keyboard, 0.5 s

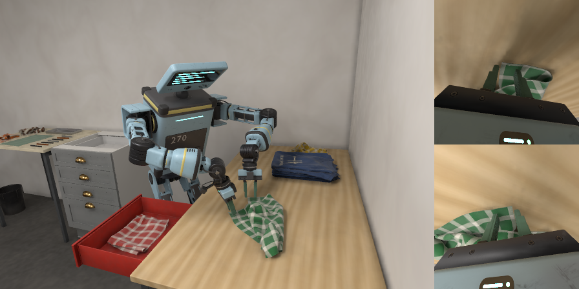R 34 605 1032, 27 96 7, -29 1 96, 33. L 129 606 1162, -2 96 -27, 100 -1 -9, 33. Base. Camera 1448, -1 29 96, 100 5 0

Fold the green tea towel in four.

R> d2 f5 L> f4 s2
